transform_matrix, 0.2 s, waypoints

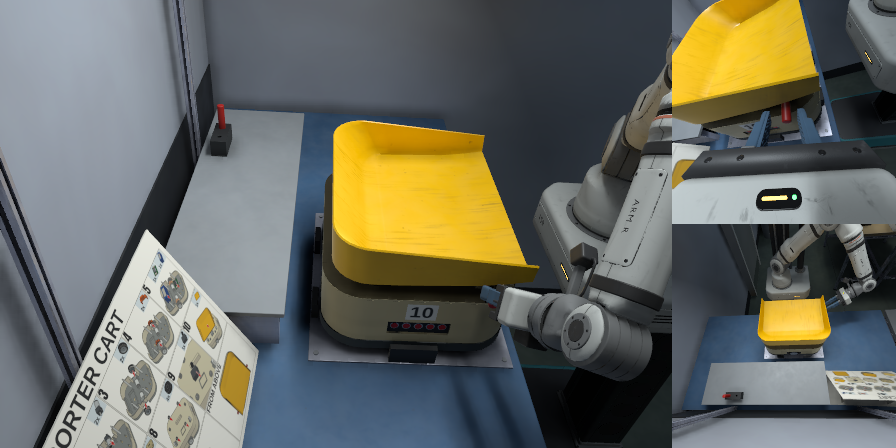R 361 298 192, 17 -81 -56, -96 -2 -27, 38. Base. Camera 634 857 769, -3 -78 -63, -100 -1 6
matrix: -0.202 -0.964 0.175 0.361 -0.589 -0.023 -0.808 0.298 0.782 -0.266 -0.563 0.192; gripper: 0.038
base: 0.000 0.000 0.000

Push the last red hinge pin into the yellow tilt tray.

matrix: -0.211 -0.966 0.149 0.376 -0.595 0.006 -0.803 0.307 0.775 -0.258 -0.577 0.230
